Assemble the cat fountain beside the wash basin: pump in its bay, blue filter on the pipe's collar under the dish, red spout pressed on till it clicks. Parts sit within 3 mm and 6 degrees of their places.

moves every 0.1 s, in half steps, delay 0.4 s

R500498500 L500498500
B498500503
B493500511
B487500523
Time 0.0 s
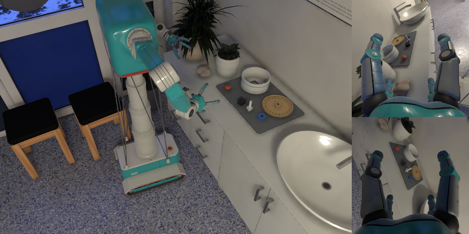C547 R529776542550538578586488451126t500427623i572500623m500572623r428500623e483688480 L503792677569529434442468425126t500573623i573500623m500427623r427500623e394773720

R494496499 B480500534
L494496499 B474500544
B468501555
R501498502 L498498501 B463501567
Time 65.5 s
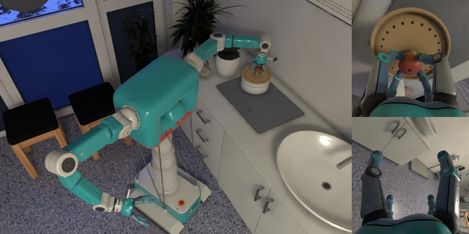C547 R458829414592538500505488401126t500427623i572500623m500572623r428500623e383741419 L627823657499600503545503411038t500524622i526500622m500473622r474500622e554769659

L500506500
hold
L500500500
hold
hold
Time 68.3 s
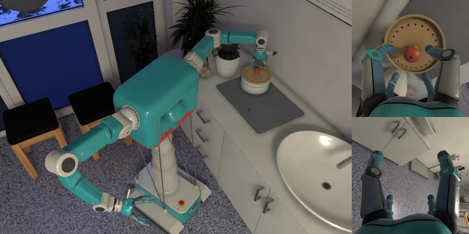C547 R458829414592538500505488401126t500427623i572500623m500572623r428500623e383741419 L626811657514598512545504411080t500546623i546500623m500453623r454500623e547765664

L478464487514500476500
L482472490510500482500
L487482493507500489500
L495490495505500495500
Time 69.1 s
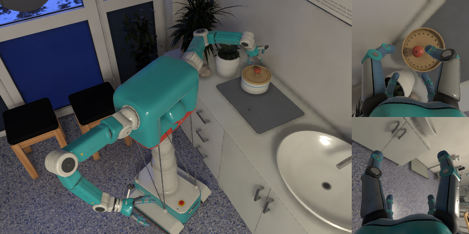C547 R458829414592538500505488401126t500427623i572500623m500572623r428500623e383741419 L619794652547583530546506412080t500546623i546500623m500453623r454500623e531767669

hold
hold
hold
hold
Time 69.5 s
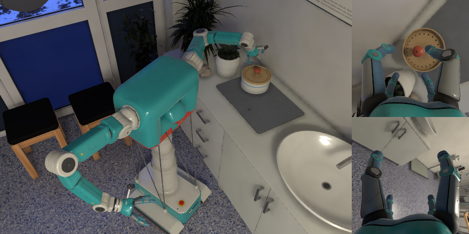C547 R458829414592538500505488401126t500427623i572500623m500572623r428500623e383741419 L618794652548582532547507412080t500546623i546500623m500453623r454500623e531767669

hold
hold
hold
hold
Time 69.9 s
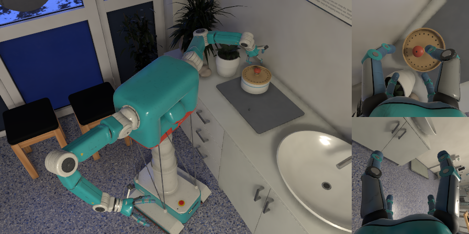C547 R458829414592538500505488401126t500427623i572500623m500572623r428500623e383741419 L618794652548582532547507412080t500546623i546500623m500453623r454500623e531767669

hold
hold
hold
hold
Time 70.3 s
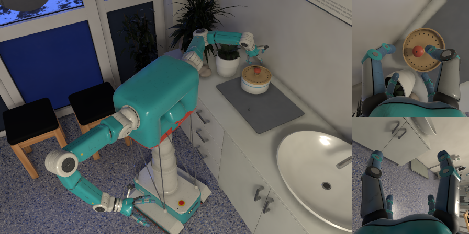C547 R458829414592538500505488401126t500427623i572500623m500572623r428500623e383741419 L618794652548582531547507412080t500546623i546500623m500453623r454500623e531767669

done
